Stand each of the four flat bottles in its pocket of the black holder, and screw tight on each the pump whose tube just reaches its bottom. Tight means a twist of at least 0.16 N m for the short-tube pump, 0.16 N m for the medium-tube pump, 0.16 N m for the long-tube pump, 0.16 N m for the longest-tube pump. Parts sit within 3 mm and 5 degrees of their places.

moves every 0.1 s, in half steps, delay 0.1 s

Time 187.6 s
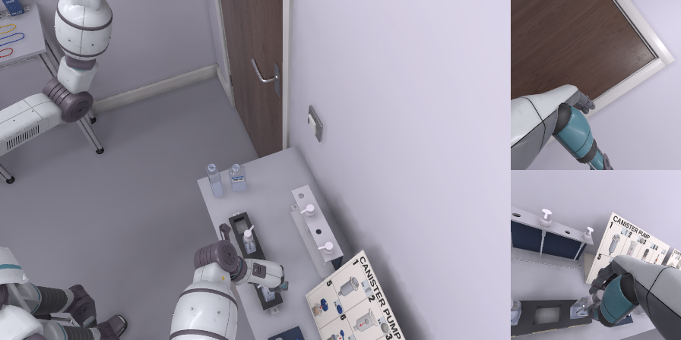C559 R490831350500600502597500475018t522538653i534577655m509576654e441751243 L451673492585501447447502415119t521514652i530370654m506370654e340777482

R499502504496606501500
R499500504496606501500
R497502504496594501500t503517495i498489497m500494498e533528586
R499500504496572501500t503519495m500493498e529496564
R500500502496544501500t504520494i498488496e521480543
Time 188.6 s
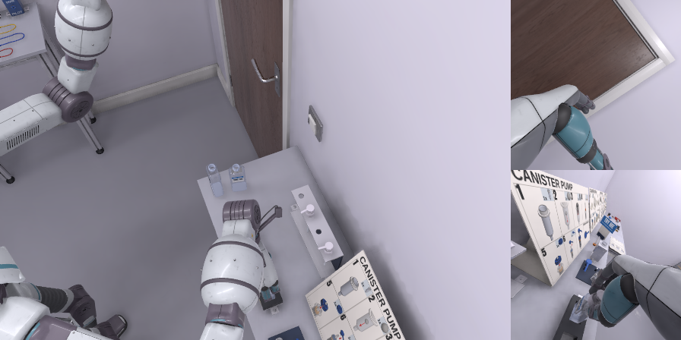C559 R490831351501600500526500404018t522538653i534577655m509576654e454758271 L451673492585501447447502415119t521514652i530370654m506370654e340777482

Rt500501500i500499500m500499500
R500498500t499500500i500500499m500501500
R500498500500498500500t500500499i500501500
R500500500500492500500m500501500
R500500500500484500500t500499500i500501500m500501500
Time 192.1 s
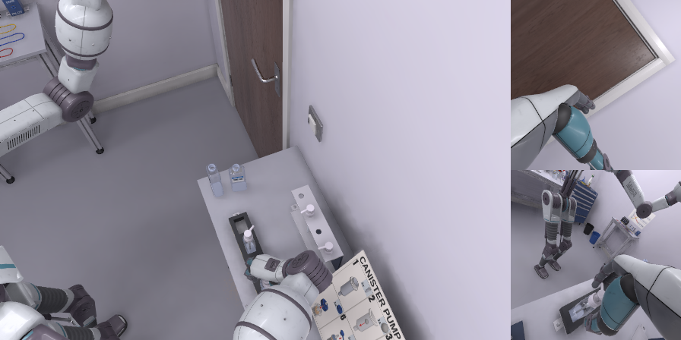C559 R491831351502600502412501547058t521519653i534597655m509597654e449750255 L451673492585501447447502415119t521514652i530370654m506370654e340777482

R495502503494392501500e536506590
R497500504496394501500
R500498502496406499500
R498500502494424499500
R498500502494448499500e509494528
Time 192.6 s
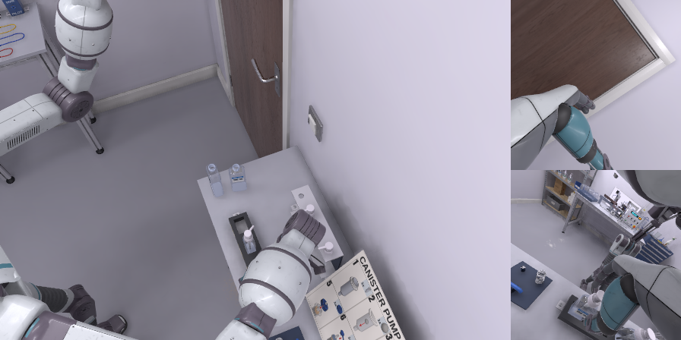C559 R491831352501600502409502458058t521519653i534597655m509597654e456752275 L451673492585501447447502415119t521514652i530370654m506370654e340777482

R498498500496468499500
R498500500498484500500
R500500500498494500500
R500500500
hold
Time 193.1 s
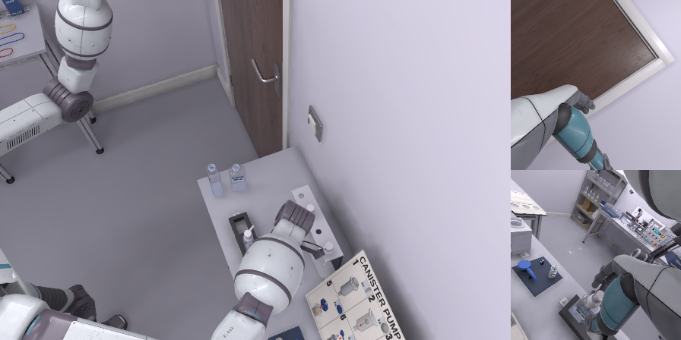C559 R490831352501600500420501440058t521519653i534597655m509597654e458751279 L451673492585501447447502415119t521514652i530370654m506370654e340777482

Rt500502500i500499500
R500500500500500502500t500505500i500496500m500496500
R502502502t500508500i500492500m500493500
R502504502500500502500t500510500i500490500m500490500
Rt500510500i500489500m500490500
Rt500509500i500489500m500489500
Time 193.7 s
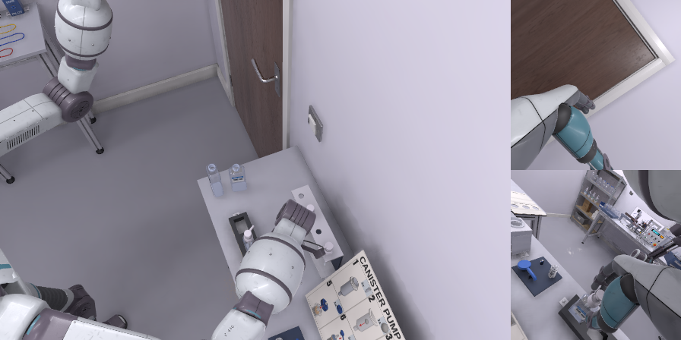C559 R490831352500600500420500440043t521526653i534590655m509590654e458752280 L451673492585501447447502415119t521514652i530370654m506370654e340777482

Rt500509500i500489500m500489500
Rt500509500i500489500m500489500
Rt500509500i500497500m500496500
R500500500500506500500t500496500i500500499m500495500
R500500500500514500500t501509497i499492497m500496498
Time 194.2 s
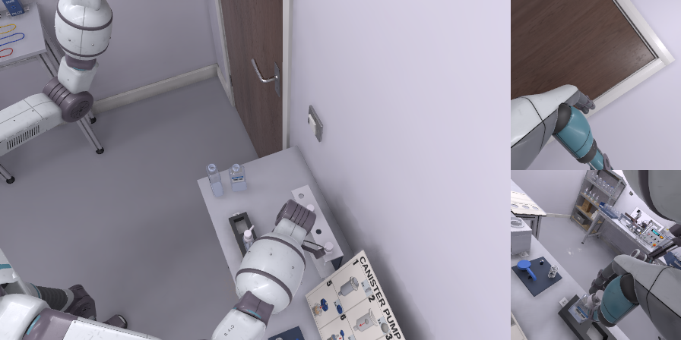C559 R490831352500600500420500440020t521536654i534578656m509575655e458752280 L451673492585501447447502415119t521514652i530370654m506370654e340777482

R502502500500534500500t503522492i498485495m499490495
R502502498500558500500t503528491i497485496m499491495
R502500498500582500500t504529490i497484495m499490495e489500463
R502500498500598500500t505531489i497482494m499488495
R503500496500606500500t506534487i497480493m499486494
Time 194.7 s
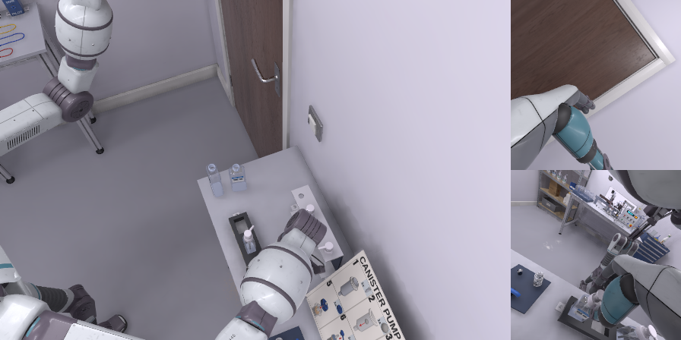C559 R490831352500600499403500477017t520537652i534577655m509573653e457752275 L451673492585501447447502415119t521514652i530370654m506370654e340777482

R501500496500610500500t507535486m499486493e466490412
R503498496502610498500
R501498496502610498500t507534487
R499500494502610498500
R501500494502610498500t506532488i495481493m499488494
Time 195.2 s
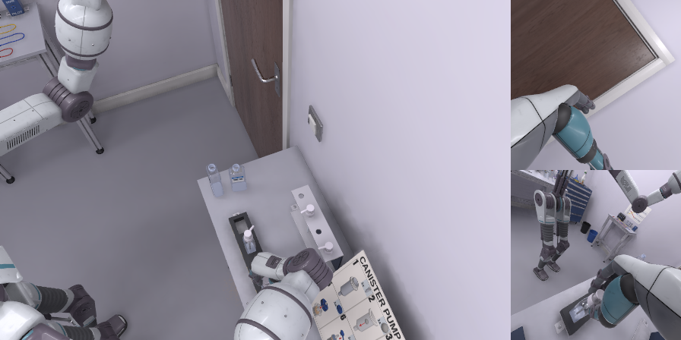C559 R491831352500600497427502568015t520538652i536576655m509573653e448750254 L451673492585501447447502415119t521514652i530370654m506370654e340777482

R499498496504598499500
R498498498505582497500t506531489m499489495
R498500498503574496500
R498500498500568498500
R496500497500562498500
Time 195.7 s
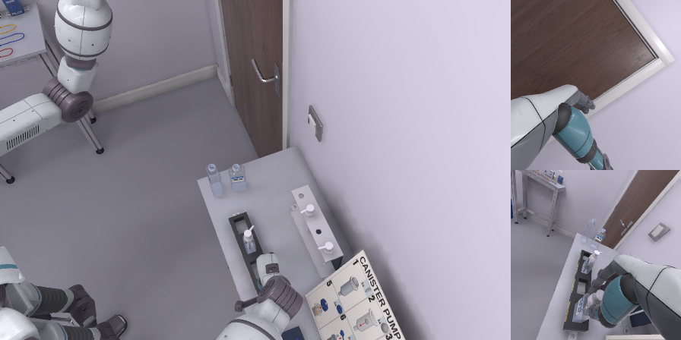C559 R491831351499600499502501600016t520538653i534576655m508572653e436745235 L451673492585501447447502415119t521514652i530370654m506370654e340777482

R496500497501556496500
R498500498501556496500
R498500500500556498500
R496500499498556500500t507530489
R496500499498556500500
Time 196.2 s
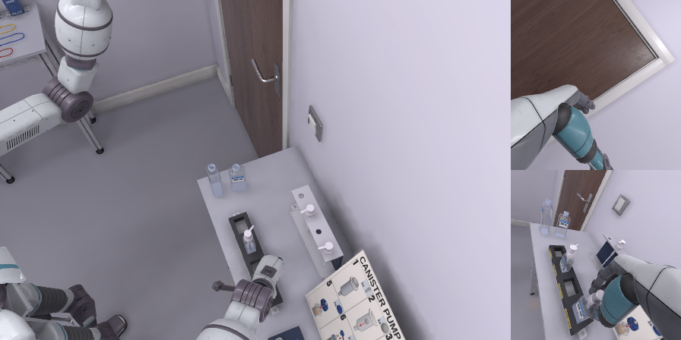C559 R491831351499600500553500585016t520538653i534576655m508572653e431743230 L451673492585501447447502415119t521514652i530370654m506370654e340777482

R498500500498556498500
R498500500496562497500
R498500500496572497500e523506527
R498500500496580497500
R498500502496590499500m500491496
